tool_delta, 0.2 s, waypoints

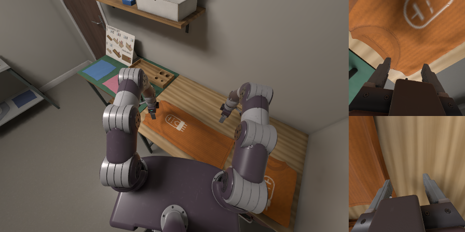R 352 785 484, 0 100 0, 52 1 85, 73. L -151 786 519, -1 100 1, 6 1 -100, 73. Base. Camera 1687, 0 85 53, 100 0 0

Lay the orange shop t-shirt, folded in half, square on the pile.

R518490500500500519500 L519523500499501489500 B500500500
